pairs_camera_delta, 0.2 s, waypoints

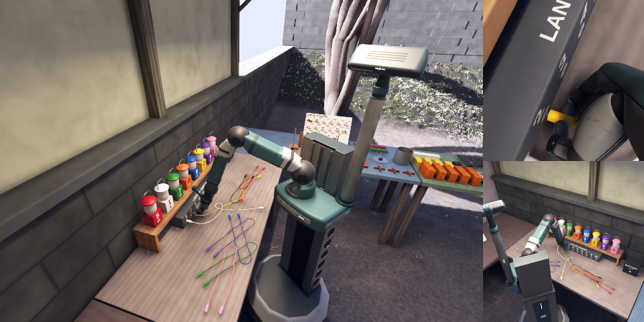R -279 328 1351, -61 79 -4, 22 22 95, 0, tips 18 36 105, 19 56 107, 7 45 64. Base. Camera 1752, 2 -86 -51

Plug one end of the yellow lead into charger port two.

position x=-11 y=-3 z=-1 rotation rx=+0.1 ry=-0.2 rz=+0.3 thumb thumb_x=+4 thumb_y=+26 thumb_z=-18 index index_x=+6 index_y=-24 index_z=-18 middle middle_x=+0 middle_y=+0 middle_z=-1 | base forward=+0 left=+0 turn_left=+0.0
